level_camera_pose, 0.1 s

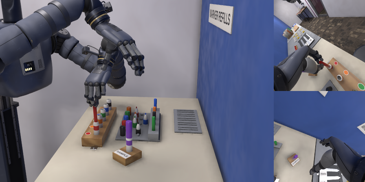R -45 194 820, 0 100 0, 92 0 -39, 96, tips 15 -12 123, 21 106 124, 4 106 125, -13 107 122, -28 104 102. L -153 356 976, 0 100 0, 41 0 91, 5, tips 15 -36 124, 24 -57 125, 6 -55 126, -10 -41 60, -21 -40 54. Base. Camera 517, 0 31 95, 100 1 0
R489548455500600500592500461096t500500500i500500500m500500500r500500500l500500500 L462589494500600500541500591005t500500500i500500500m500500500r500500500l500500500 B500500500

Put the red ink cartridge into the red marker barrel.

L462590494500600500541500591000t501494498i500503499m500503499l501501500
